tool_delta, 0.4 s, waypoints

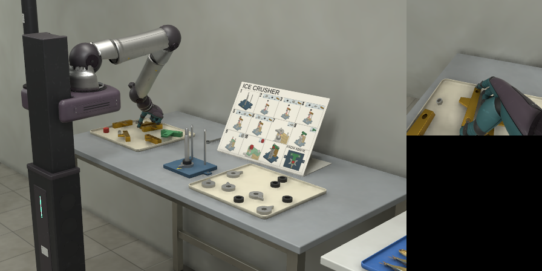R -246 789 2718, -27 87 40, 82 0 57, 63, tips 15 -5 124, 15 101 125, 6 44 66, -10 41 58, -21 39 53. Base. Camera 813, 0 30 95, 100 0 0

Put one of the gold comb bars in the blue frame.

R493495451507498491485t501534500i501468503m500501498r499501498l500501499 B500500500
